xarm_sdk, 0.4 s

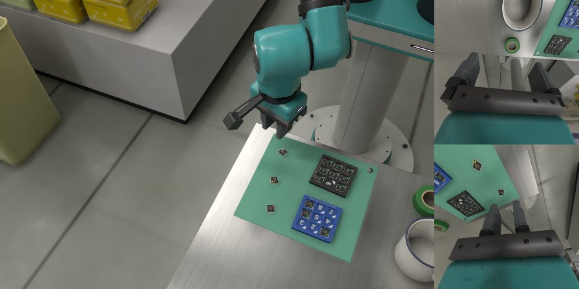R 637 -75 91, -4 1 -100, -24 -97 0, 26. L 655 271 200, 0 0 -100, 0 -100 0, 94. Camera 1093 120 710, -47 -36 -81, -52 85 -8
right.set_servo_cartesian([637.3, -74.6, 90.8, -179.9, 2.6, -14.0])
right.set_gripper_position(232)
left.set_servo_cartesian([654.7, 270.8, 199.9, 179.9, -0.1, 0.0])
left.set_gripper_position(850)

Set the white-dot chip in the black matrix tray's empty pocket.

right.set_servo_cartesian([635.6, -60.2, 56.8, -179.9, 3.0, -15.8])
left.set_servo_cartesian([654.8, 270.9, 199.8, 179.9, -0.1, 0.0])
